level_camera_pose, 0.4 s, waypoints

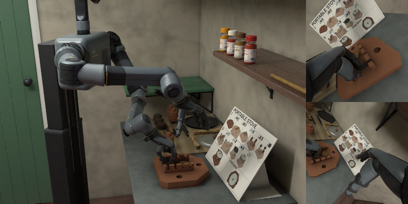R 130 530 1296, 0 100 0, 79 0 61, 96, tips 17 -13 122, 29 106 123, 6 107 125, -18 107 121. L 42 774 1513, 1 100 1, -99 1 -14, 15, tips 17 -32 124, 25 -63 125, 6 -63 125, -13 -41 63. Base. Camera 845, -1 31 95, 100 3 0
R532633574500600500579500561096t500500500i500500500m500500500r500500500 L510693628501600501401501486015t500500500i500500500m500500500r500500500 B500500500

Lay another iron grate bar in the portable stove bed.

L511691628501600501401501486015r500501503
